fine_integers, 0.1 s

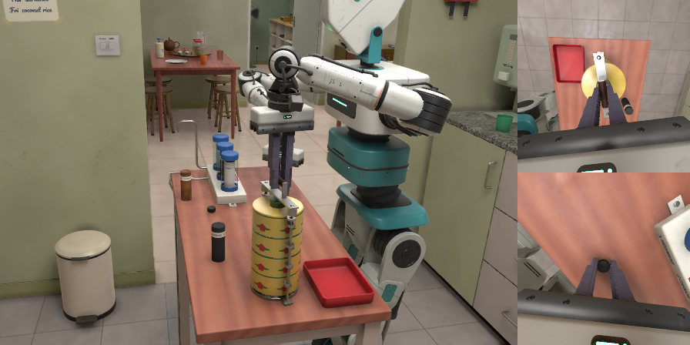R 289 -92 17, 0 0 -100, 71 -71 0, 25. L 466 394 273, 1 0 -100, 99 12 1, 15. Base. Camera 800 1360 682, -27 -90 -36, -96 27 3
28910,-9181,1675,-29013,-12015,-72,2540,46649,39434,27318,20854,23453,68,1466,0,0,0

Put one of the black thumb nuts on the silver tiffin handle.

28898,-9186,1699,-29013,-12014,-93,1945,46650,39435,26518,20851,23453,62,936,-1,-3,-1
